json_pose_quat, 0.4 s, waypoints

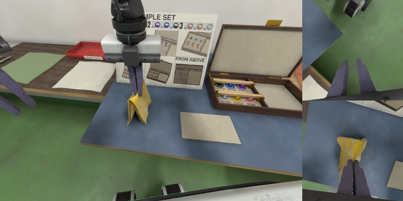R 419 0 113, 0 0 -100, -15 -99 0, 3. L 354 278 162, 0 0 -100, -67 74 0, 20. Base. Head -7 49. Camera 148 -10 374, 65 -8 -75, -12 -99 0
{"right": {"position": [0.419, 0.000, 0.113], "rotation": [0.000, -0.997, 0.073, 0.000], "gripper": 0.003}, "left": {"position": [0.354, 0.278, 0.162], "rotation": [0.000, 0.358, -0.934, -0.002], "gripper": 0.020}, "base": [0.000, 0.000, 0.000], "head": [-0.122, 0.851]}

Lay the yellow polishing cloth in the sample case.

{"right": {"position": [0.424, -0.029, 0.163], "rotation": [0.000, -0.997, 0.075, 0.002], "gripper": 0.000}, "left": {"rotation": [0.001, 0.359, -0.934, 0.000]}}
